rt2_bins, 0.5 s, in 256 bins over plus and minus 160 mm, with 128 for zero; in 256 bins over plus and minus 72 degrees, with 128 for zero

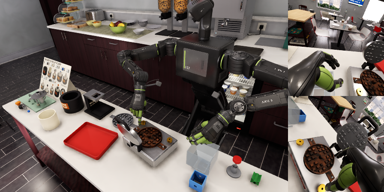R 477 -68 957, -1 3 -100, 86 51 1, 57, tips 15 -2 124, 15 97 126, 6 44 74, -10 40 66, -21 39 60. L 450 237 1000, 25 -69 -68, -94 -35 1, 35, tips 15 -22 124, 24 -71 126, 6 -72 126, -10 -40 66, -22 -39 60. Base. Camera 991 568 1626, -54 -64 -54, -72 69 -8

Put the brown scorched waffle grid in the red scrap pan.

0 134 143 115 149 135 111 195 128 142 128 128 112 128 128 128 128 128 128 128 128 128 128 128 128 128 128 128 128 163 128 128 128 128 128 128 128 128 128 128 128 128 128 128 128 128 128 128
